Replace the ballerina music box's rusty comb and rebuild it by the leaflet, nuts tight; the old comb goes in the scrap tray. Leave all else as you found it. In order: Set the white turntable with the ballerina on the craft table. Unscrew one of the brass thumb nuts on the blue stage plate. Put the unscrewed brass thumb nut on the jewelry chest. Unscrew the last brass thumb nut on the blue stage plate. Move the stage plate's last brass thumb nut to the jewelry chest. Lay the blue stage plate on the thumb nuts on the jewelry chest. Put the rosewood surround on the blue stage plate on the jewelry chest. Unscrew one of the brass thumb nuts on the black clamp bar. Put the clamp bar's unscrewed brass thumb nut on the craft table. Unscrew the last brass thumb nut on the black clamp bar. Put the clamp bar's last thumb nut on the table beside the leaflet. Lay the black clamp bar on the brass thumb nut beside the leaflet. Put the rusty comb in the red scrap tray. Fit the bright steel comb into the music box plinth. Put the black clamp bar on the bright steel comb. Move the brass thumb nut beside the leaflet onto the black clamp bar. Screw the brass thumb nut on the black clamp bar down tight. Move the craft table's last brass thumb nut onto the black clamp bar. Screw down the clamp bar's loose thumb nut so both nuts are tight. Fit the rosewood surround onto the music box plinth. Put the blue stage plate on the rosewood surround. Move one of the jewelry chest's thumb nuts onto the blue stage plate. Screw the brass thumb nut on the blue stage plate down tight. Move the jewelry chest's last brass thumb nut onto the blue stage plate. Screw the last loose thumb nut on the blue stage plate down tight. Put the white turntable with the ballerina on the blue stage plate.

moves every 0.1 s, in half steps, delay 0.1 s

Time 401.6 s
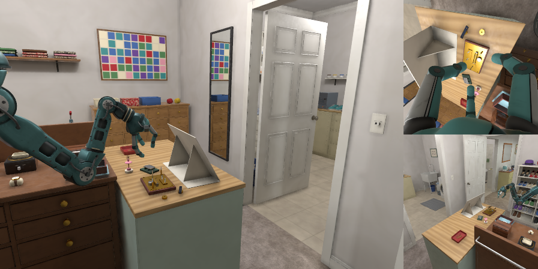C513 R446572506528590532406533488067t500482653i547527653m453527652e396583457

B562503554
B557503549
B550502544
B541502536
B530501527
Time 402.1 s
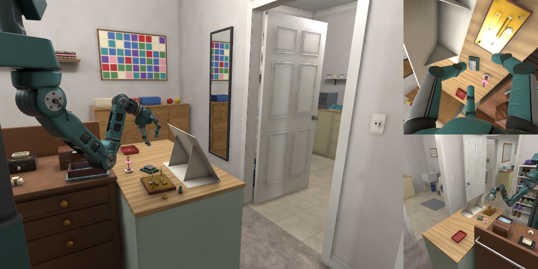C513 R440573550521591537410533470067t500482653i547527653m453527652e400583491

B520501517
R500496492
hold
hold
hold
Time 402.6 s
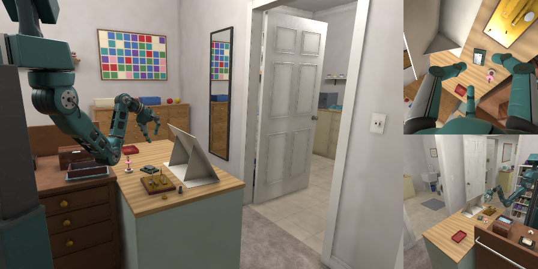C513 R438573561519591538412533465067t500482653i547527653m453527652e401583501

hold
hold
hold
hold
hold
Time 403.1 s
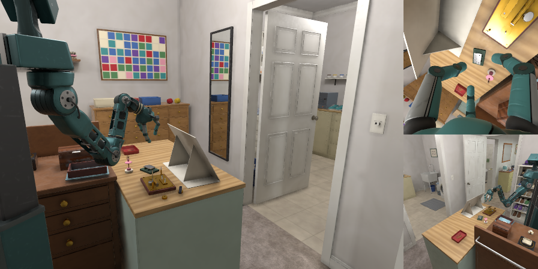C513 R437573561518591538412533465067t500482653i547527653m453527652e401583501

R500504500
R499516502e500516500
R500528500e499528502
R500530500e501532502
R500518500e501520502
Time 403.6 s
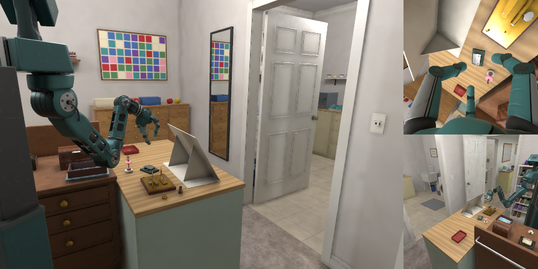C513 R437576561518591538412533465067t500482653i547527653m453527652e401586500

hold
hold
hold
hold
R495500511495508503500t500486500i487493499m513492500
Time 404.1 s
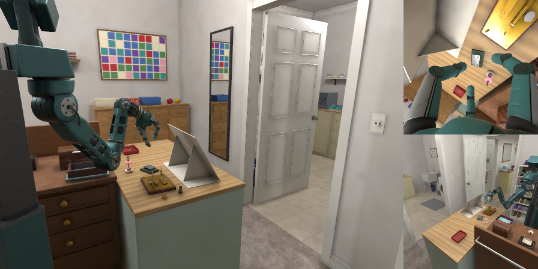C513 R437578561518591538412533465067t500482653i547527653m453527652e401588501

R487498523492516508500t500474500i492495500m508495500
R480496534488522513500t500471500i499499500m501499500
R474496541484526514500t500476500i509505500m491505500
R474494543484528514500
R474494543484528514500
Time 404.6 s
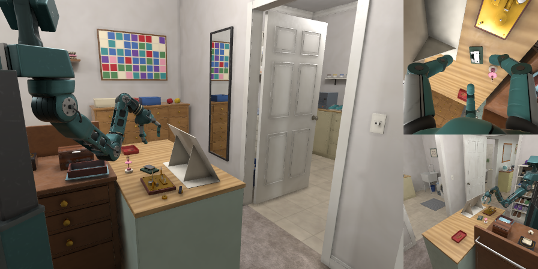C513 R432578568515596525405521479085t500449653i544525653m456525653e399581510

R474494543484526514500m498501500
R474494543484524512500
R476498543485516510500
R476506541485510510500
R481520530487512509500
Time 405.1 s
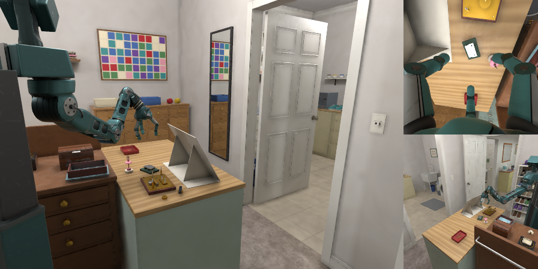C513 R425577579508599508400508497093t500446653i548527653m453527653e396564522

R489534518492516508500
R492540512496518507500
R494544513496520507500
R496568507496516505500
R499592502499510502500
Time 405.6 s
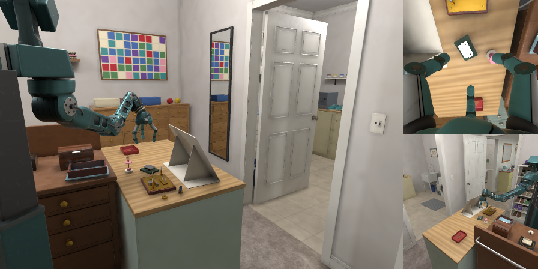C513 R422587584501600499401501512093t500446653i548527653m453527653e395556526

R500596500502504501500
R500586500
R500574500
R500560500
R500544500
